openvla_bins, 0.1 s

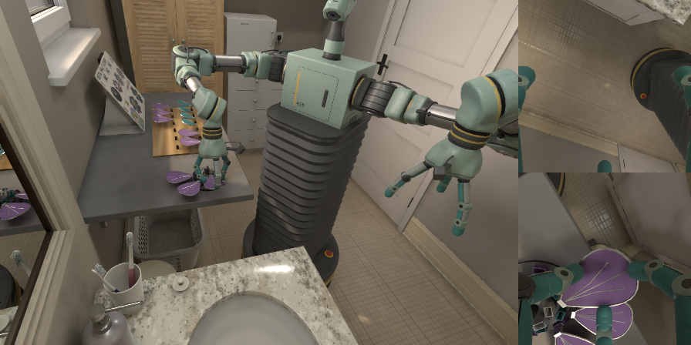R -148 24 914, -3 90 43, -63 31 -71, 52, tips 0 -32 146, 31 17 146, -30 17 146. L 373 64 607, -9 81 58, -95 -24 19, 142, tips 0 82 147, 71 -41 147, -71 -41 147. Base. Camera 645, 9 -81 -58

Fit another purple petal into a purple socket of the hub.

128 128 128 128 128 128 68 128 128 128 128 128 128 128 128 128 128 128 128 128 128 128 255 128 128 128 128 128 128 128 128 128 128 128 128
